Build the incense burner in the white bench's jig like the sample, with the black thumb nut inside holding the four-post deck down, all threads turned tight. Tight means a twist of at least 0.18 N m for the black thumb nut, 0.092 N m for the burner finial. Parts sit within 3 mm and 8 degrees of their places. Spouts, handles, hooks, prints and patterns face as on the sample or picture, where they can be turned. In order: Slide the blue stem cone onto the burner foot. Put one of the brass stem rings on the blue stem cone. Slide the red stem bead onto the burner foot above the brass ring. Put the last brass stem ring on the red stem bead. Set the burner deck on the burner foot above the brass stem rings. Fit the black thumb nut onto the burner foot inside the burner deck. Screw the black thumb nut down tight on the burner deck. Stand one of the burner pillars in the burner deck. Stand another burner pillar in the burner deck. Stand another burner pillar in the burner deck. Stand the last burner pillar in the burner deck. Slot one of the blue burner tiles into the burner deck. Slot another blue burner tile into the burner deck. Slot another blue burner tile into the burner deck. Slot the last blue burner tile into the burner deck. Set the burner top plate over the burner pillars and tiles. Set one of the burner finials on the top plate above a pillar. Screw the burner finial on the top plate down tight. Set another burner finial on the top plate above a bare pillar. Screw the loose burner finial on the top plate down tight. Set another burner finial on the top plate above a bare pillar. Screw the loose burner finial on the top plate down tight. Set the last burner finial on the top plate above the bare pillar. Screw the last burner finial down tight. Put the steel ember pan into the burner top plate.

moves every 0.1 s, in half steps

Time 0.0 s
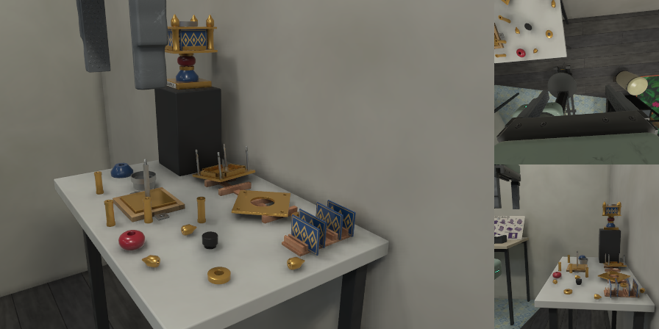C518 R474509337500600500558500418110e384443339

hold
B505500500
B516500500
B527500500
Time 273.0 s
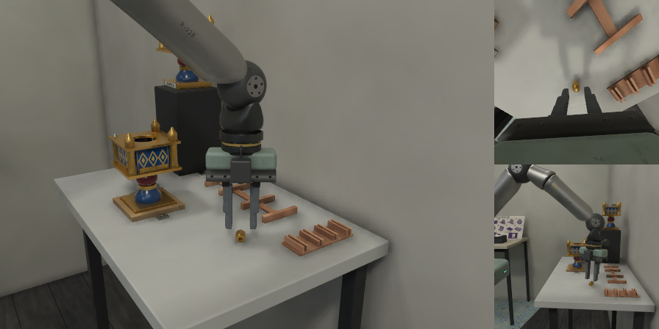C518 R497580412500599487600500500030e434471379

R500496500464498499500e489532561
R500494500463498501500
R499494502463500501500
R502494501464500499500
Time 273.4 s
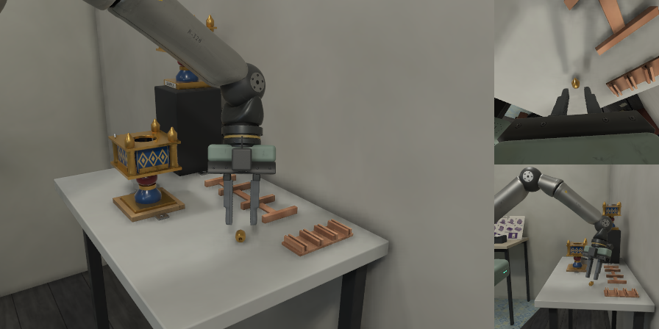C518 R497579412500592461600500501030e433478391

R500494503463500498500
R499496502463500498500
R500496500463500501500
R502498501466500500500
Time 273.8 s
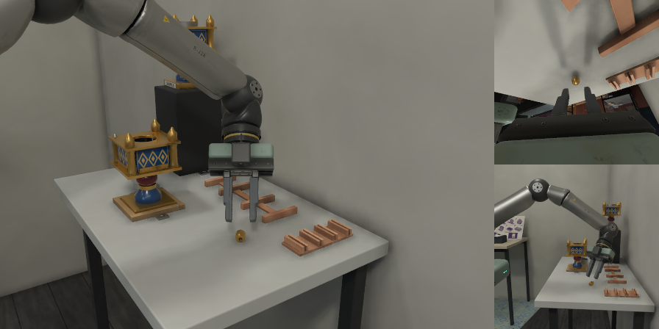C518 R497578412500578437600500501030e433489402

R500500503469500500500
R498504499476498501500
R500506497484498500500
R501504498493500499500
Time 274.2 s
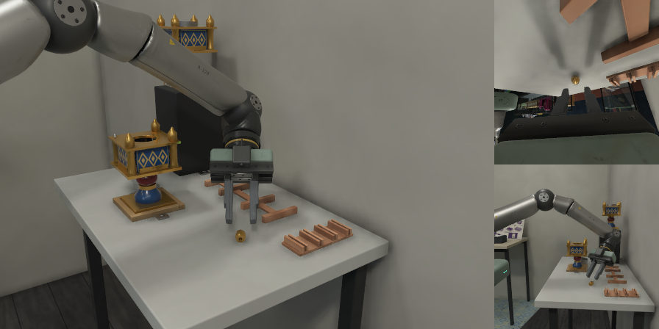C518 R497578412501565424600500501030e433498408

R500502500
hold
hold
R498514499
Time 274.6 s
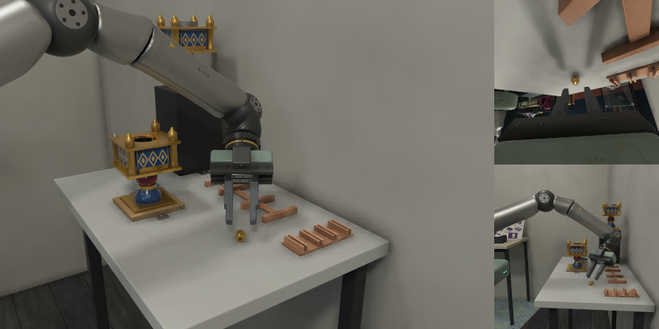C518 R497579412501564423600500501030e433498408

R498526496
R500528497
R501522498
R500514500
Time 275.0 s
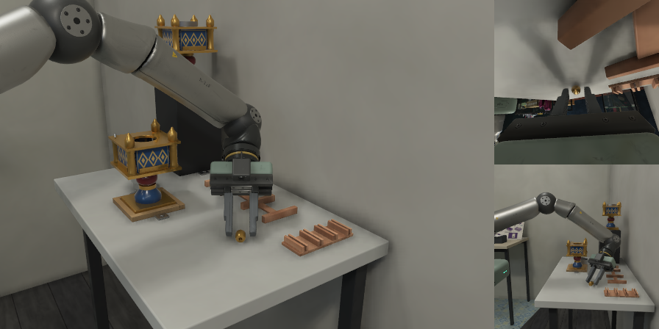C518 R497584412501564423600500501030e434501409

hold
hold
hold
R500500500500498500471
hold
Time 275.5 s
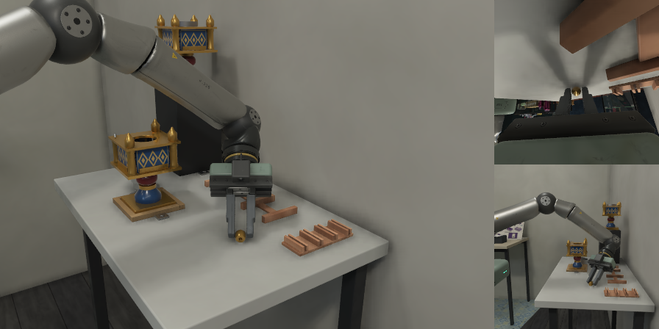C518 R497585412501564423600500502017e434501409

hold
hold
R499492502502500501500
R495478503506498502500
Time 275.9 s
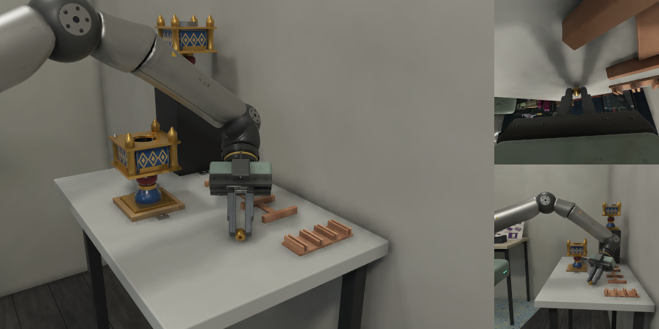C518 R497583412501565424600501502016e434501409

R484464510515496504500
R471456520525494508500
R461454525532490511500
R454456527534490512500
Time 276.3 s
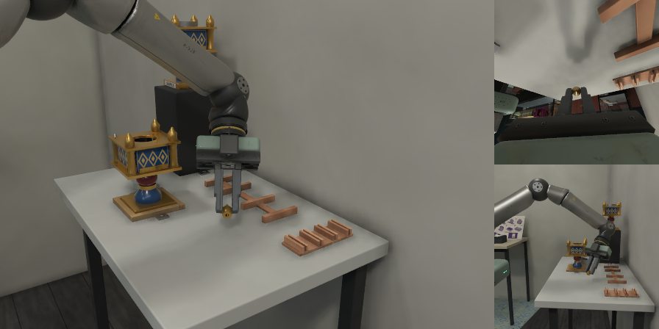C518 R490574416501579438599506509016e429486403

R453456529535490511500
R452456530535490511500
R452454530534490512500
R452454530534490512500
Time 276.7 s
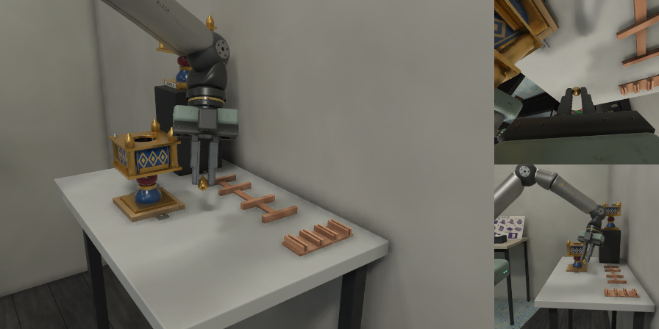C518 R479564423498592461598510519016e423470392

R450454532534490512500
R449454533535490511500
R449454533537490512500
R449454530534490512500
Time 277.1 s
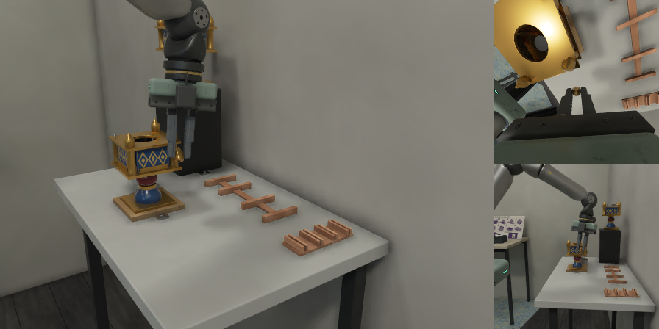C518 R468554430492599486595512530016e417459380

R450454532534488512500
R448456532534488512500
R448456532534490512500
R446456534535490511500
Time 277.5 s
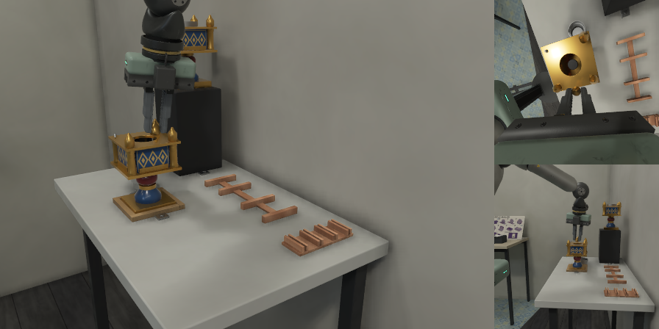C518 R456544437483598511591511541016e411453370

R442460535535490511500
R439464536534490512500
R439474536535488514500
R437490536535488514500
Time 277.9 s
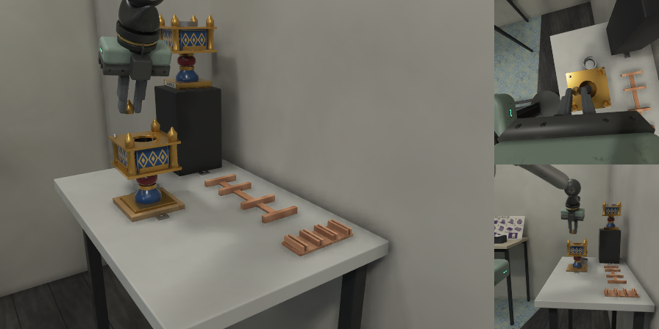C518 R443538445473590534586507551016e405449363

R446514531534490512500
R462538523532490511500
R480548512526492509500
R491542505519496505500
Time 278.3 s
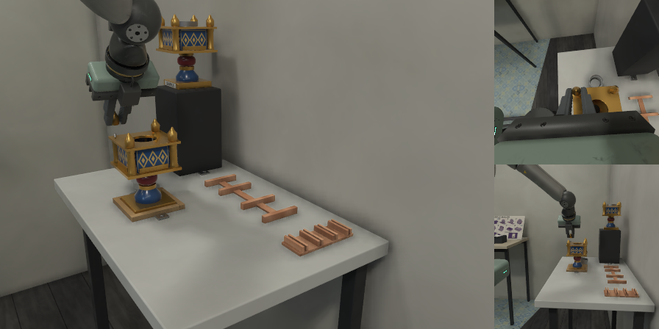C518 R436545449464578550582501557016e408449361

R496526502510498503500
hold
R500502500
hold
hold
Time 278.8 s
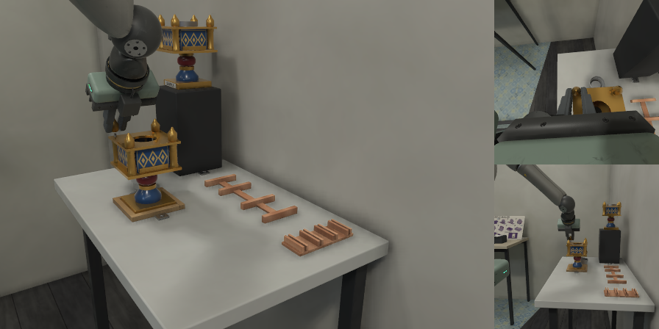C518 R435548449463577553582500557016e410450361

R500510500
R500516500
R500512500
R503510500500500500500
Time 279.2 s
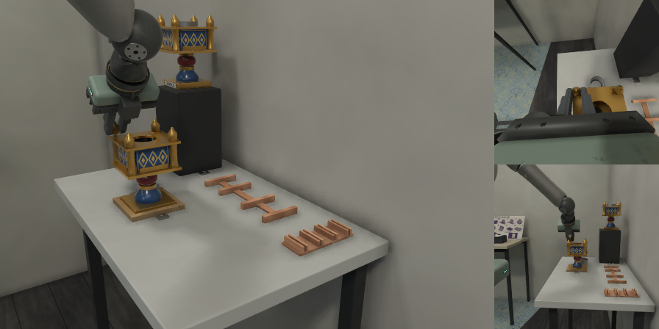C518 R435549449463576553582500558016e411451362

hold
hold
R499502502
hold
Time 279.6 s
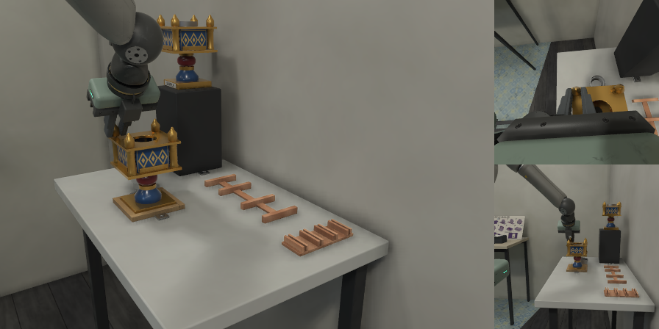C518 R435550449463576553582500558016e412451362

hold
hold
hold
hold
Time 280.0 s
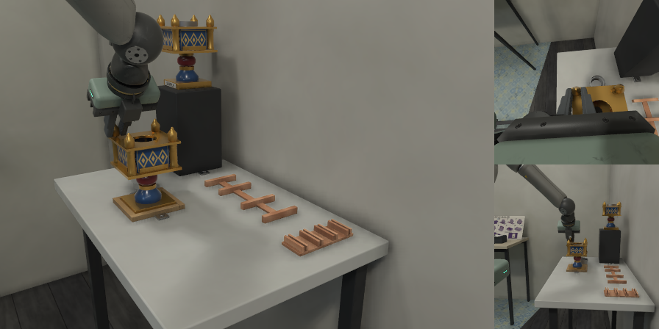C518 R435550449463576553582500558016e412451362

hold
hold
hold
hold
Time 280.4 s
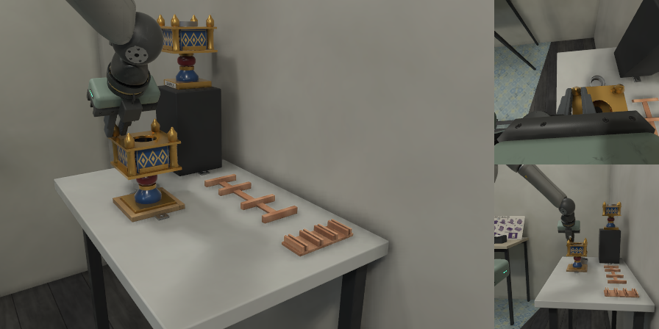C518 R435550449463576553582500558016e412451362

hold
hold
R499502502500500500510
R499502502500500500509
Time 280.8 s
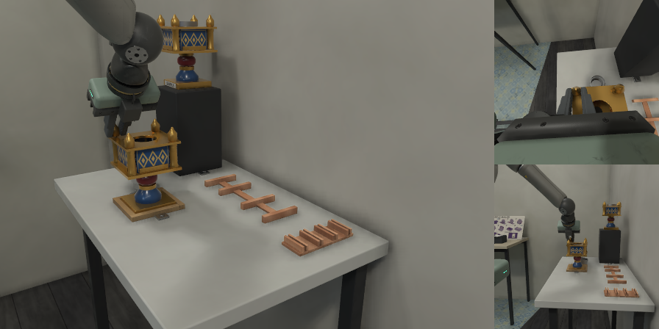C518 R435550449463576553582500558018e412451362

hold
R500500500
R501500498498500499500
R500500500489500491500
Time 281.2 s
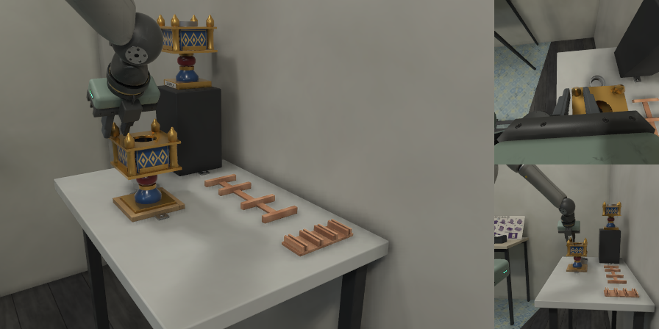C518 R435550449463577552582500558025e412451362

R500500500477500484500
R499500502472500480500
R500502500471500479500
R500500500468500479500
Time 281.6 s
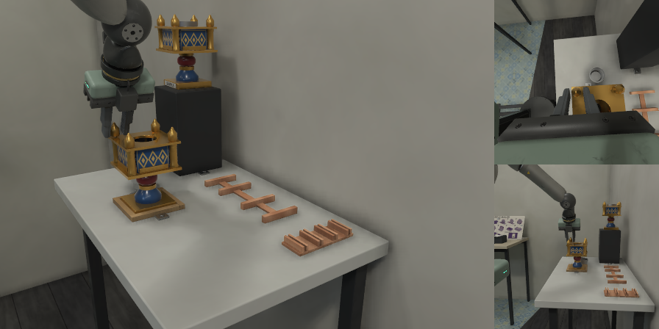C518 R435550449474589536582500558025e406450365

R499500502468500479500
R500502500471500479500
R500502500471500479500
R500500500471500479500
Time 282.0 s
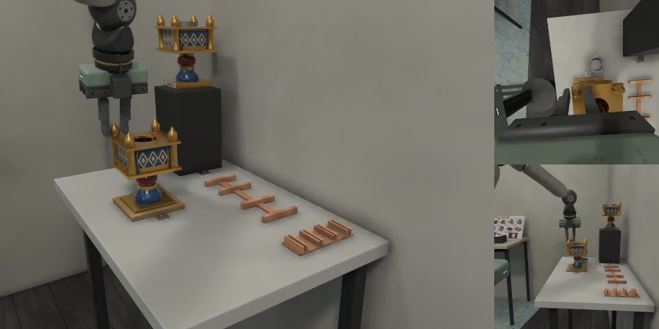C518 R435550449489598515582500558025e402450371

R500502500471498479500
R500502500480466483500
R500500500492426494500
R501500498498404499500
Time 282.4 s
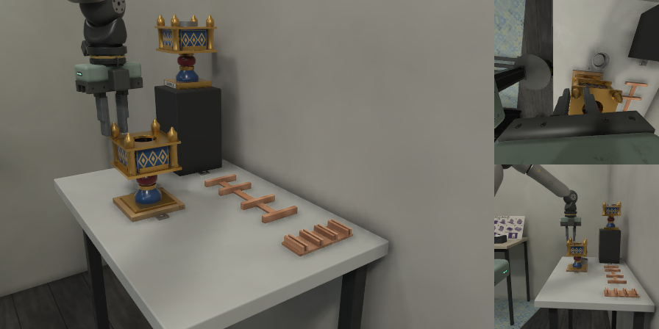C518 R435550450500600500563500578025e401452376

R500500500500400500500
R499500502500400500500
R500500500502400501500e509500495
R501500498502400501500
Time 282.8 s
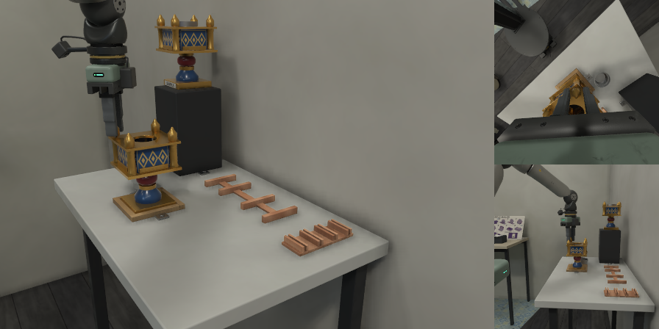C518 R435550450500600500492500600025e404452374

R500500500500400500500
R500500500500400500500
R500500500500404500500
R500500500500436500500
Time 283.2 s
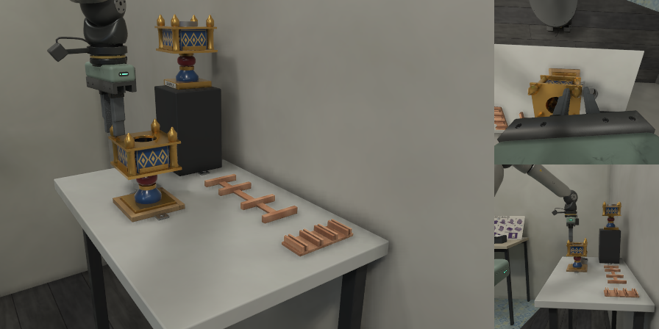C518 R435550450500600500426500567025e408452373

R500500500500474500500
hold
hold
R500500500500502500475
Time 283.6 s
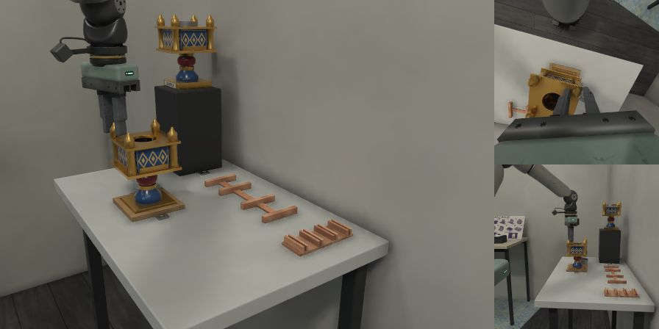C518 R435550449500600500419500558025e408453373

hold
hold
hold
R500500500500502500500
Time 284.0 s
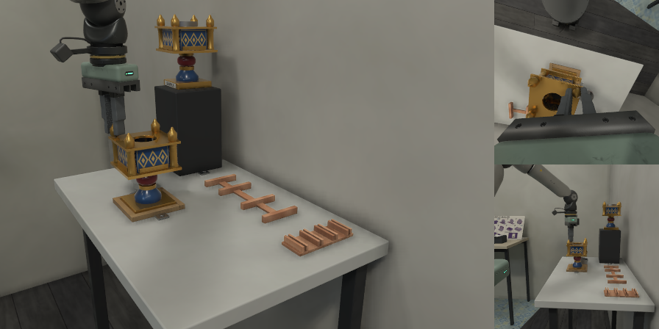C518 R435550449500600500419500559017e408453373

R500500500500536500500
R500500500500580500500
R500500500500602500500
R500500500500606500500
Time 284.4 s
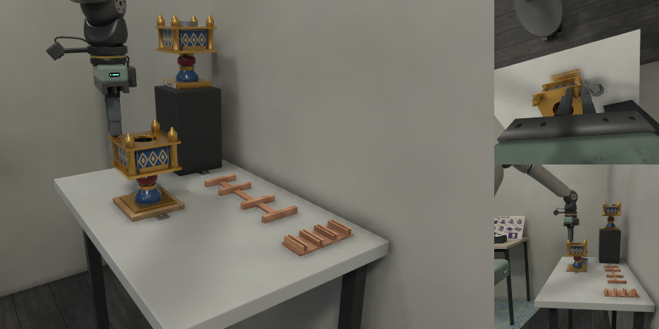C518 R436550449500600500466500594017e406452374

R500500500500606500500
R500500500500606500500
R500500500500608500500
R499500502500608500500
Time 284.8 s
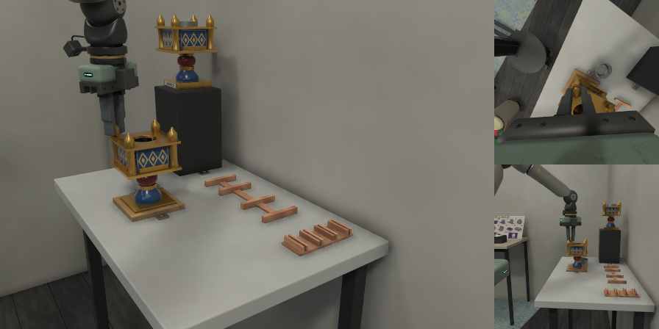C518 R436550449500600500545500589017e403452375

R499500502500606500500
R499500502500608500500
R499500502500608500500
R499500502500606500500
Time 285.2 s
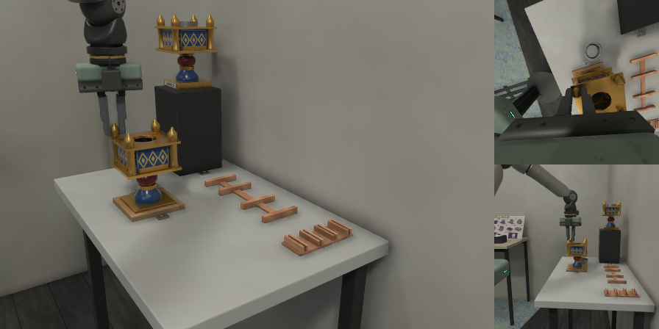C518 R435550449500600500596500529017e399451377

R499500502500606500500
R499502502500608500500
R500502503500608500500
R502502501500606500500
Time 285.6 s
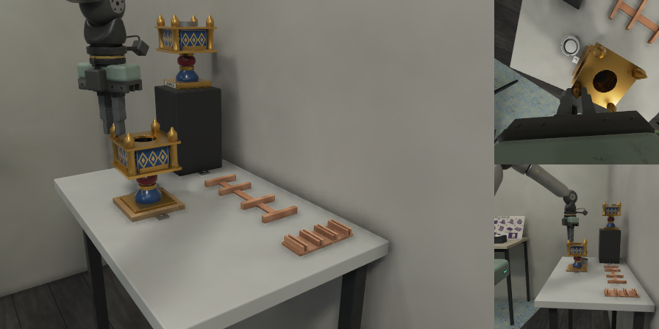C518 R435551449500600500587500450017e396451378

R502502501500606500500e480500512
R502502501500608500500
R502502501500608500500
R502502501500608500500
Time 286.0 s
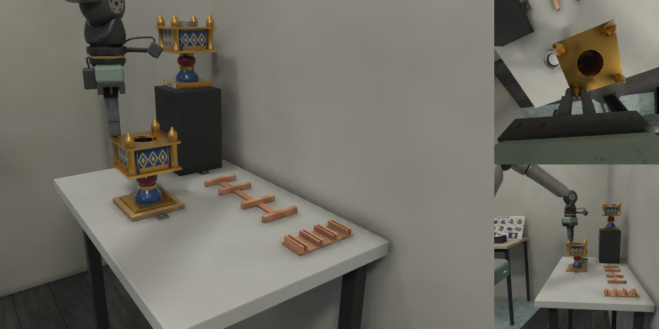C518 R435551449500600500523500403017e392451381

R502502501500608500500
R502502501500606500500
R502502501500606500500
R502502501500608500500
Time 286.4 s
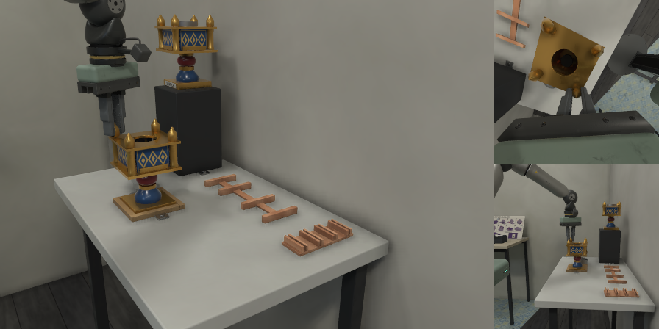C518 R435551449500600500446500416017e389452383

R500502500500608500500
R500502500500606500500
R500502500500606500500
R500502500500608500500
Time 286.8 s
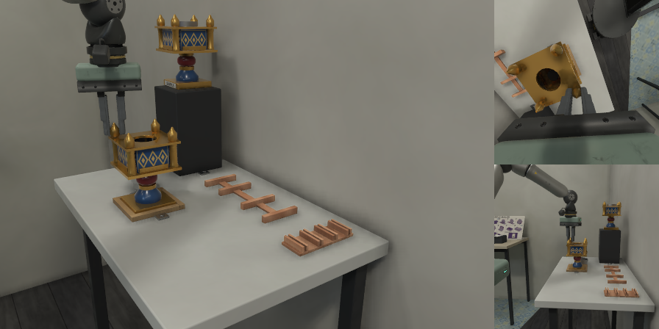C518 R435551450500600500402500482017e386452385

R500502500500608500500
R500502500500604500500
R500502500500570500500
R500502500500528500500
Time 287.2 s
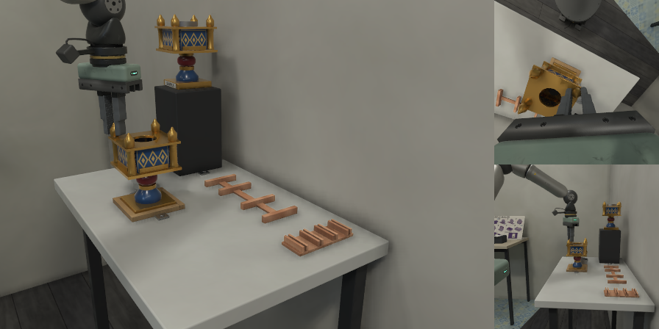C518 R435551450500600500409500542017e382453387

hold
hold
R500502500500500500510
R500502500500500500509
